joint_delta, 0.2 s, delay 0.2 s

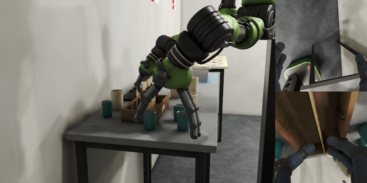R joints -31 -2 88 -13 -42 -114, 481 64 91, 8 52 -85, -96 27 8, 22, tips 0 -20 145, 12 19 147, -12 19 147. L joints 57 12 82 45 -84 94, 426 589 137, 13 5 -99, 89 -44 10, 126, tips 0 75 145, 12 -74 147, -12 -74 147. Torso joints 832. Base. Camera 452 1235 355, 6 -98 -21, -100 -5 -2

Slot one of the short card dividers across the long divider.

R488469567330249920501t500500500i500501500m500501500 L500500499500500500500 B500500500
